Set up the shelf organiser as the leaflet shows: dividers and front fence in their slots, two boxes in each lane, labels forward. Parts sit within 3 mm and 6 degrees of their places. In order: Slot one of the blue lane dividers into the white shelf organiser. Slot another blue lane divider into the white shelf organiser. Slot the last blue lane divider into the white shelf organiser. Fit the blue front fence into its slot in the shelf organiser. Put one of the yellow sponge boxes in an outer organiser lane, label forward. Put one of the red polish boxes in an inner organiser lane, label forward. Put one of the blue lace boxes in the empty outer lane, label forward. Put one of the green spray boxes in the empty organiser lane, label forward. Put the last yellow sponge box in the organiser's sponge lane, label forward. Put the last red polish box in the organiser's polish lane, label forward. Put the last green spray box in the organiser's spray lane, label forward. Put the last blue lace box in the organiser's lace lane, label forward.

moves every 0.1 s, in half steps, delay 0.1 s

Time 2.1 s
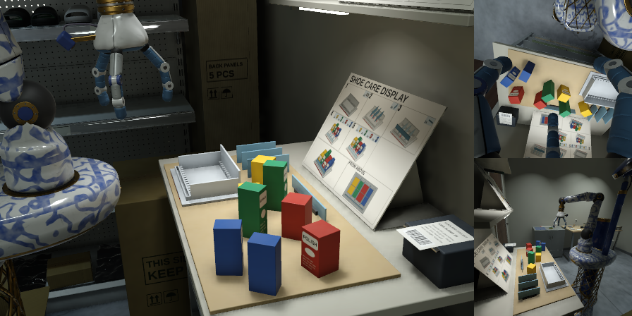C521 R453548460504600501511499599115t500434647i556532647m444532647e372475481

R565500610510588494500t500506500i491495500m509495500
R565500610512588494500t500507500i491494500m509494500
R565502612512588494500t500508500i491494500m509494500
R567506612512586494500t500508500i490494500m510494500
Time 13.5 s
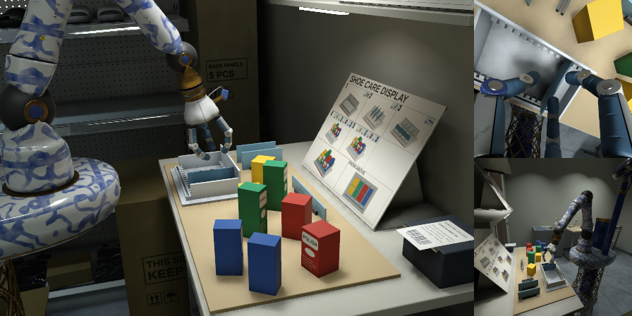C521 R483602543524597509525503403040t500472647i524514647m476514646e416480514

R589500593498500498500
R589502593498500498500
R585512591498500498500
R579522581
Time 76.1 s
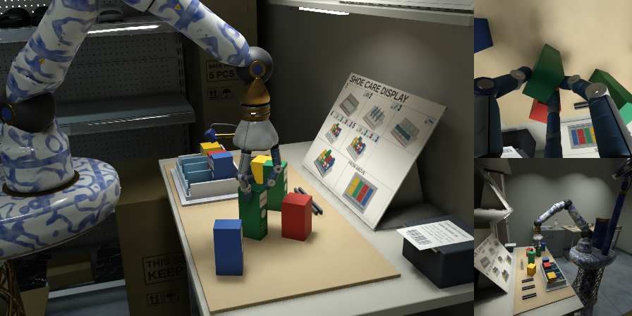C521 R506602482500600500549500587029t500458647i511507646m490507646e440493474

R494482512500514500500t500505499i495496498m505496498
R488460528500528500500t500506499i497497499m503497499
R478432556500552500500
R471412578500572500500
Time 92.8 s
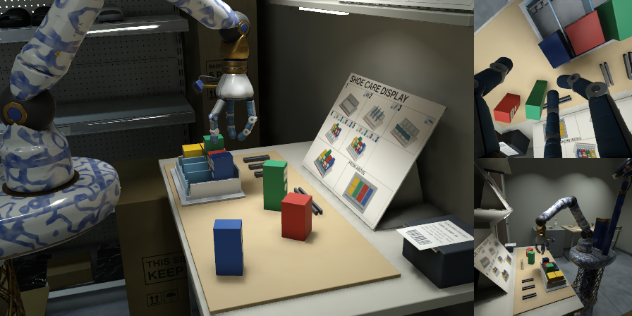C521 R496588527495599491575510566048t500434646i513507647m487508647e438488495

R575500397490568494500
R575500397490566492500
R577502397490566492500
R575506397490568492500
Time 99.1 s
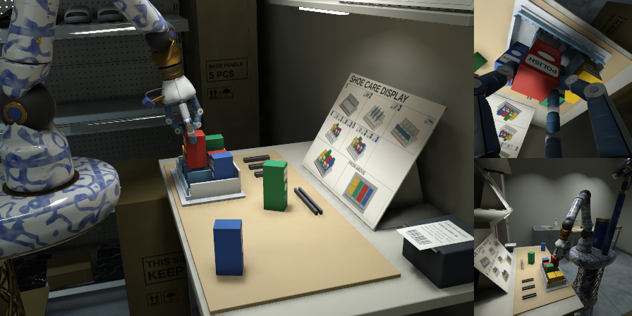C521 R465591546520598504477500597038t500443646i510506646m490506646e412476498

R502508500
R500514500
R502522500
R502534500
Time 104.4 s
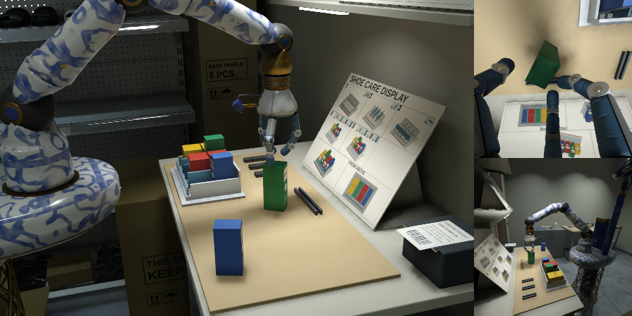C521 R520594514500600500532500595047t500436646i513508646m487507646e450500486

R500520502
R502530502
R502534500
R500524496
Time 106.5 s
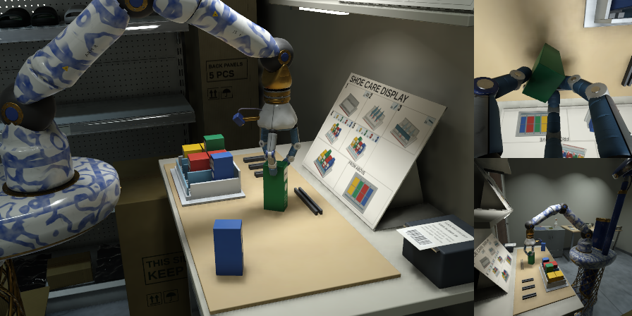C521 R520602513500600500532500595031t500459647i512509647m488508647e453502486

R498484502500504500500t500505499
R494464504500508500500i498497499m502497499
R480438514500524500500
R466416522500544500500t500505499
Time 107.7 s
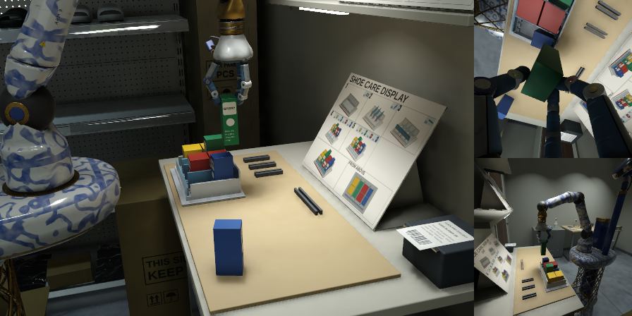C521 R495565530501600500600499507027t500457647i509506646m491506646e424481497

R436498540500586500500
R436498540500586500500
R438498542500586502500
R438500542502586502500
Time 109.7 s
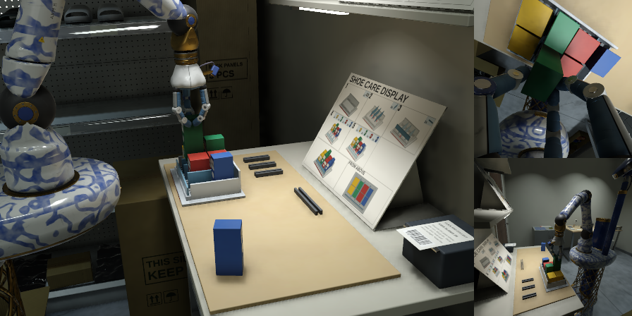C521 R467584549501600501524500403027t500457647i509506646m491506646e414477505

R500516502
R502524500
R502534500
R502540500
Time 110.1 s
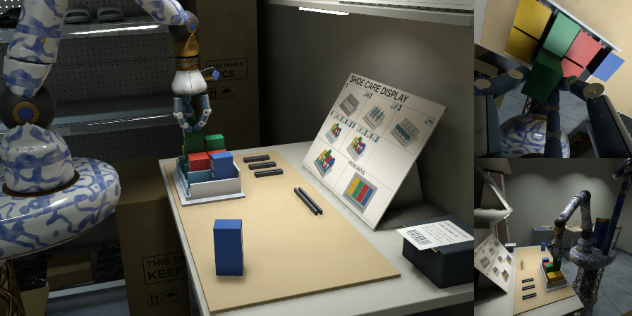C521 R467589549501600501524500403027t500457647i509506646m491506646e416478506

R502542500
R502538500
R500530500
R500522500
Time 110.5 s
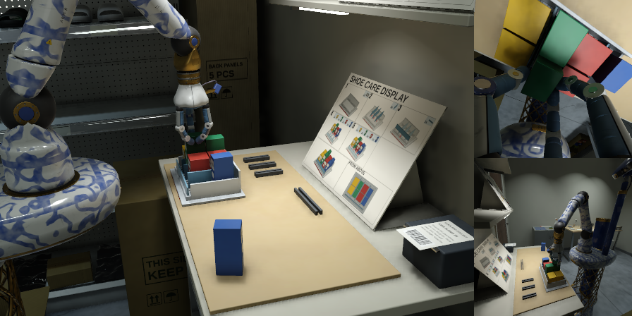C521 R468597549501600501524500403027t500457647i509506646m491506646e421481508

R500514500
R500508500
hold
hold
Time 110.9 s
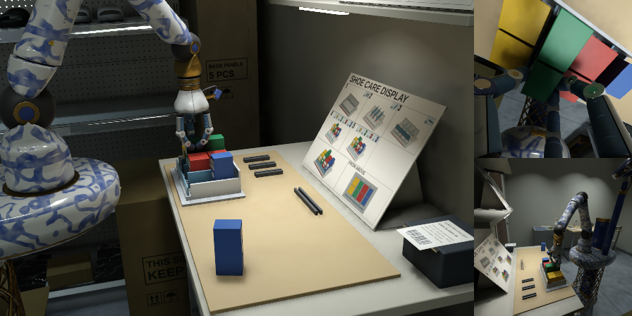C521 R468600549501600501524500403027t500458647i509506645m491506646e423482509

Rt500495501i501501500m499501500
hold
Rt500495500
Rt500496500i501501500m498501500
Ri502501500
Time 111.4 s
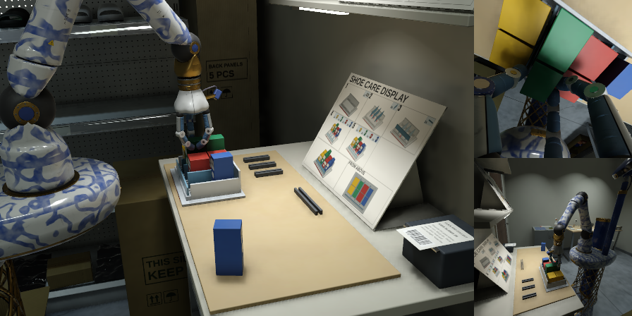C521 R468600549501600501524501403031t500453647i510506645m490507646e423482509

Rt500497500
Rm498501500
Ri502500500m499500500
Ri502500500
Ri502501500m499500500
hold
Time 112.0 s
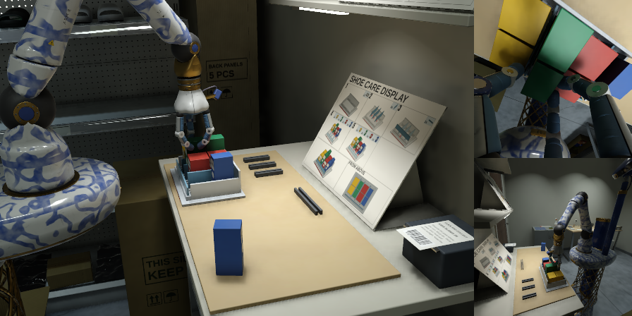C521 R468600549501600501524501403037t500449647i512507645m488508646e423482509

hold
Rt500499500
R500498496i500499500
R500492494i499499500
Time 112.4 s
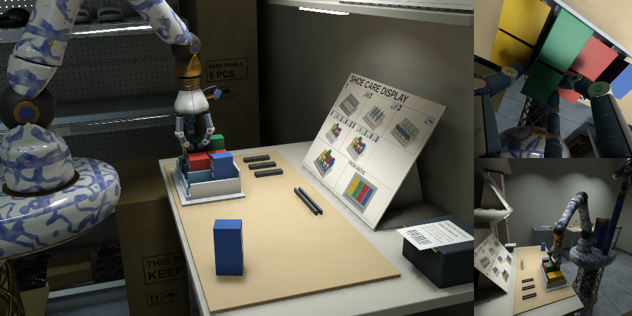C521 R468600549501600501524501403039t500449647i514508645m487508646e423482509

R502482494
R502470496
R502458490500502500500m499500501
R504452478
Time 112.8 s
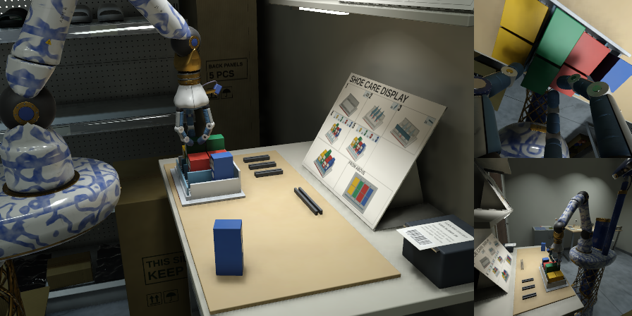C521 R468595548501600501524501403038t500448647i513507645m487508646e420480507

R510460452500504500500
R515480422500506500500
R521494396500510502500
R525500382500510502500
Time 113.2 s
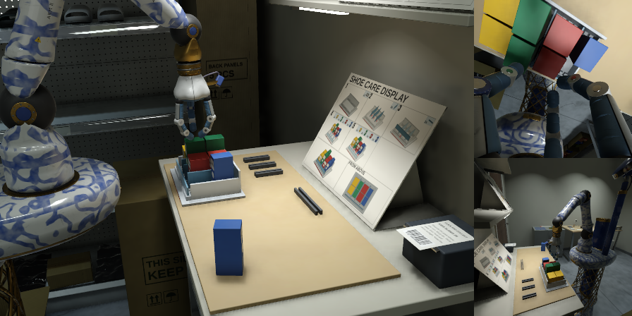C521 R470589535501600501520501402039t500448647i513507645m486508647e414477502

R527502378498510500500
R527502378498510500500
R525500378498510500500
R525500376498510500500
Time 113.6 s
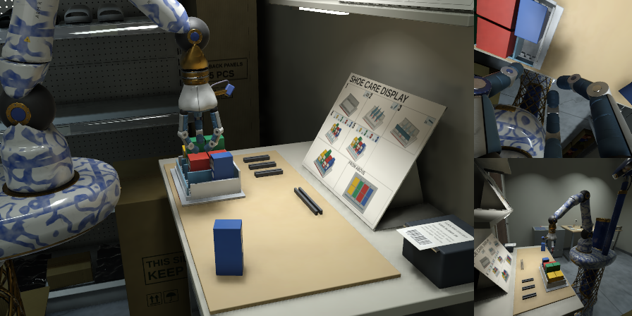C521 R476589510501600502513502401039t500448647i513507645m486508647e413476496

R525500376498510500500
R527500378498512500500
R527500378498512500500e526510462
R525500378498510502500
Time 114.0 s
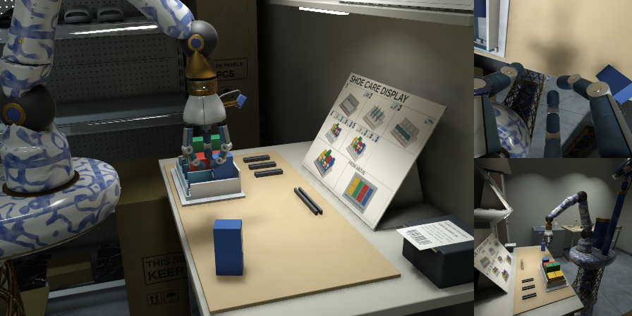C521 R481589484501600501504501400039t500448647i513507645m486508647e416477490

R525502376498510500500
R525502378498510500500
R525514382498510500500
R523532390498510500500
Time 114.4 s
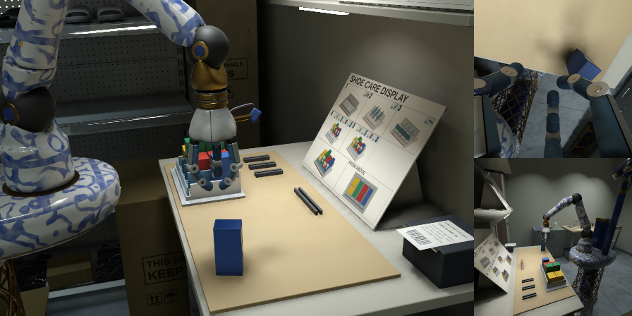C521 R487590454500600501496501400039t500448647i513507645m486508647e425482479

R519544410498508500500
R514540440
R508528468498502498500
R502512488
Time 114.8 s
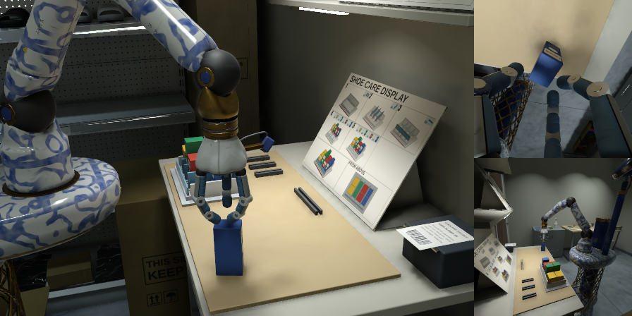C521 R490598441499600501492501400039t500448647i513507645m486508647e432488472

hold
hold
hold
hold
R500508502
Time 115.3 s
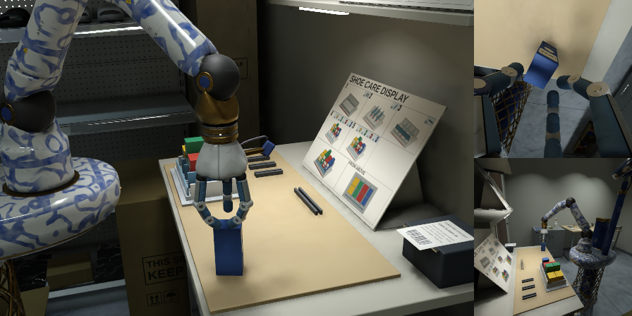C521 R490598440500600500492500400039t500448647i513507645m486508647e433488472

R500516504
R500524504
R500524502
R500516504
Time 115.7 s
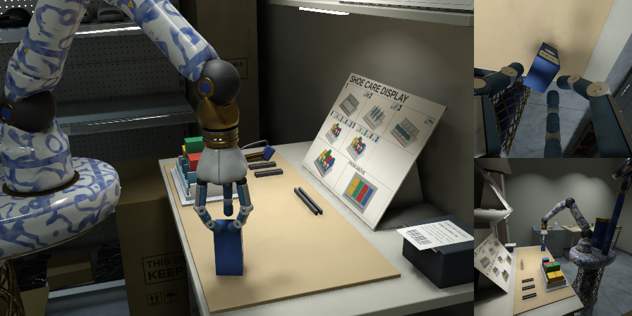C521 R490601440500600500492500400039t500448647i513507645m486508647e434489471

R500506506
R500500506
hold
hold
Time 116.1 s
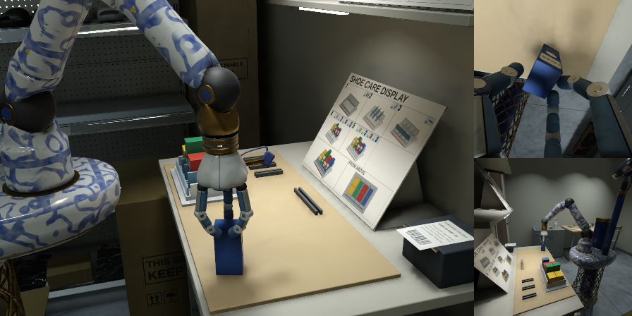C521 R490604441500600500492500400039t500448647i513507645m486508647e435490471

R500500500
Rt500502499i500500501m501499499
R500502500t500508499
Rt500512500i499500501m501499500
R500502500t500512500
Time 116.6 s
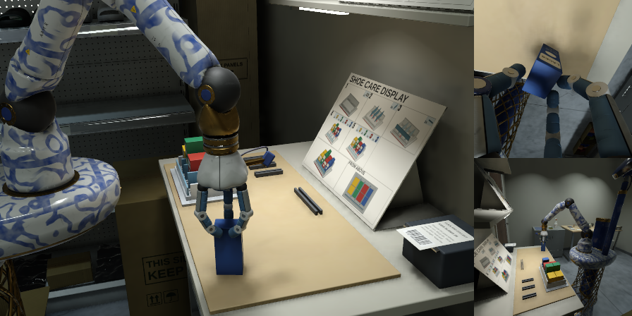C521 R490604441500600500492500400035t500453646i513507646m487507646e435490471

Rt500512500
Rt500501499i497497498m503498498
Rt500500499i495495497m506495497
Rm505495497
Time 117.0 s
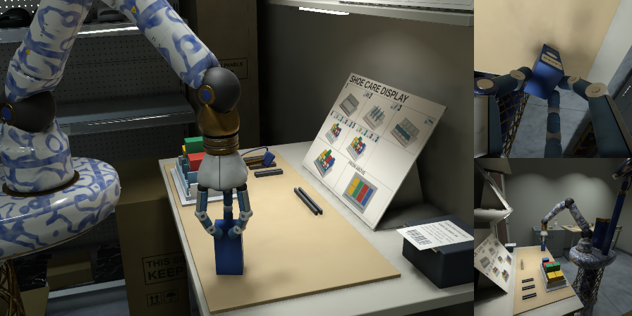C521 R490604441500600500492500400030t500458647i511507646m489507646e435490471

Rt500505499i495496498
R500496502500498500500i497497499m502498499
R498484510500488502500
R494466522500476502500
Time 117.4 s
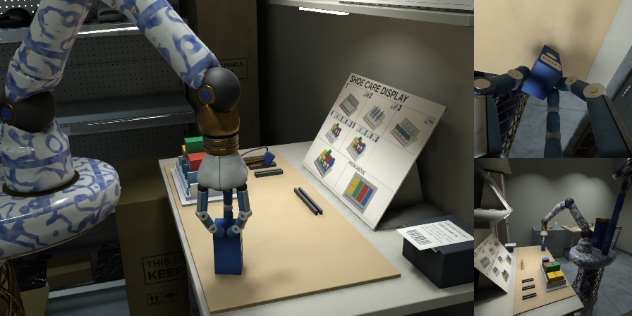C521 R490603442500600500496500400027t500458646i509506646m491506645e434489472

R490438542500454500500
R486418560500434500500i499496499m501497500
R485406572500422500500
R483406578500416502500
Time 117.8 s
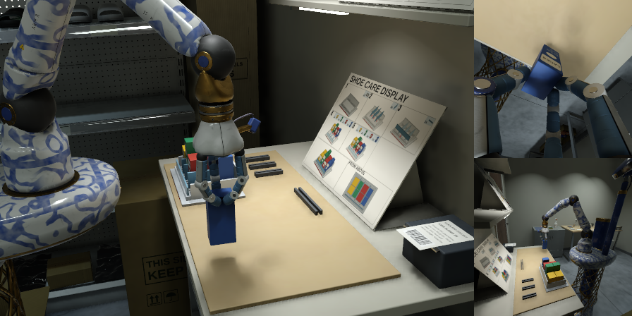C521 R488590451500600500531500405027t500458646i509506646m490506646e427484476

R483412578502414502500
R483424578502414502500
R483450576502414502500
R483476578500414502500
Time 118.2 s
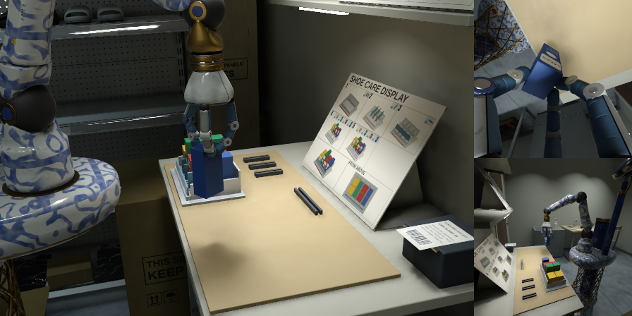C521 R485573468500600500581500441027t500458646i510506646m491506646e414477484

R485490578500414502500
R483496578502414502500
R483500578502416500500m500497499
R483500576502416500500
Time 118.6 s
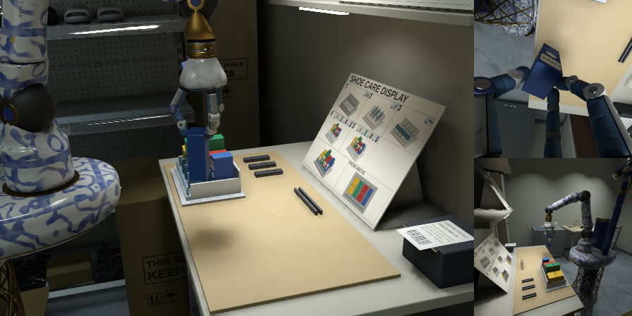C521 R481571484499600500600501501027t500458646i510506646m491506646e408475488

R483498576502414500500
R483498576502414502500
R483500578500416502500
R485500578500416500500
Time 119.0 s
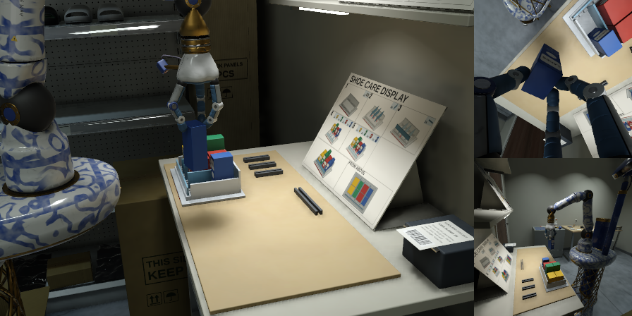C521 R477571500499600500580501559027t500458646i510506646m490506646e404474492

R485498576502416500500
R483498576502416500500
R483500576502414500500
R483504576502416500500
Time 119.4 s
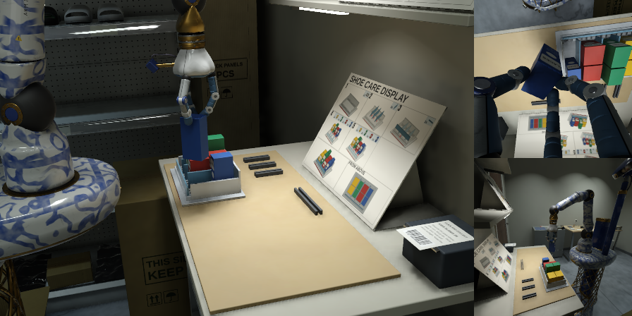C521 R473571517500600500530500595027t500458646i510506646m490506646e403474494

R484516568502424500500
R486532558502436500500e530506498
R492552538500458500500
R496564520500478500500
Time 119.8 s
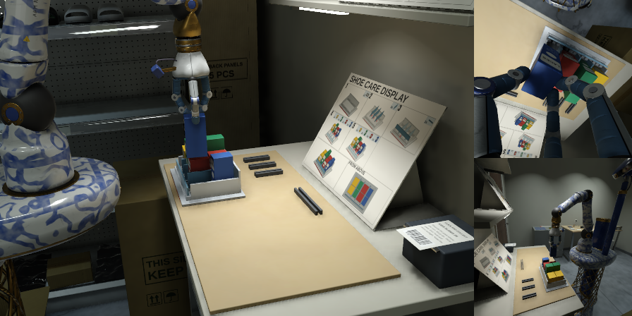C521 R470576530500600500479500598027t500458646i510506646m490506646e407475495

R498556508
R500536502502498500500
R500518500
hold
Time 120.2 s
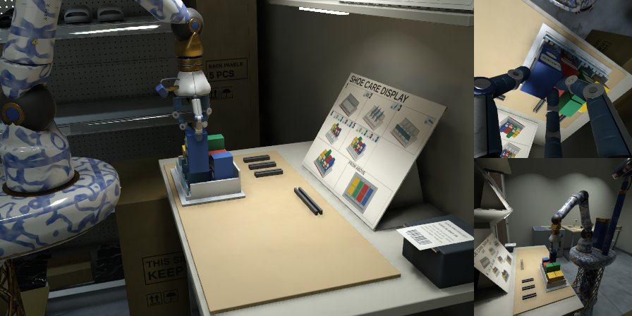C521 R470586532499600501472499596027t500458646i510506646m490506646e415477495

hold
R500498498
hold
R506500500500500498500
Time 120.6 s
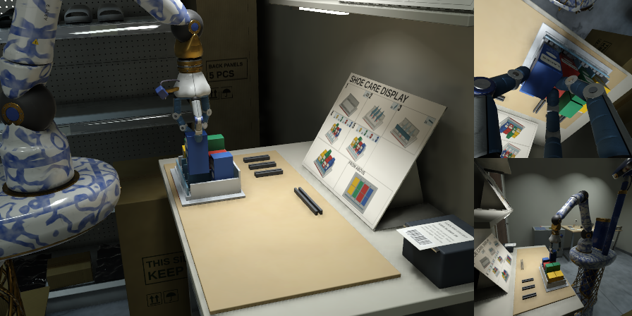C521 R470586532500600501473499596027t500458646i510506646m490506646e415477495

R510502504500498498500
R508504502
R504508500
R500516500
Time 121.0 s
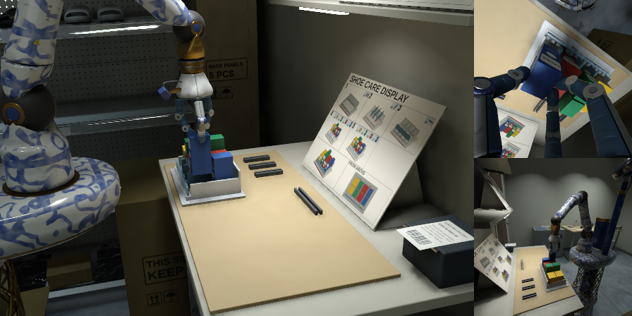C521 R472587532500600501472499596027t500458646i510506646m490506646e416477495

R500524502
R502532502
R502540500
R502540500
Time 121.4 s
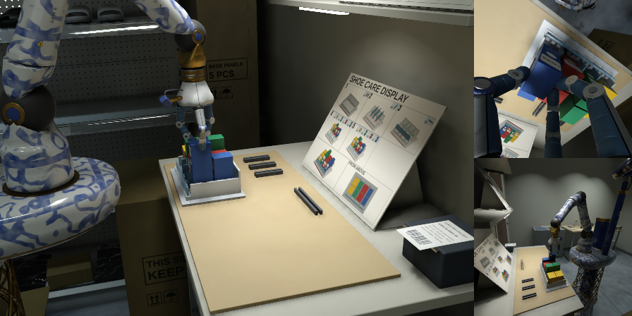C521 R472594533500600501472499596027t500458646i510506646m490506646e422479495

R500538500
R500530500
R500522502
R500514500
